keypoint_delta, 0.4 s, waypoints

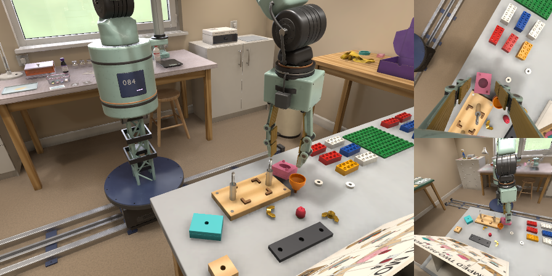R 214 421 644, 5 100 7, 76 0 -65, 76. Camera 500, -2 49 87, 100 3 0

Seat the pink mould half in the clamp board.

R503534502498501498498500498
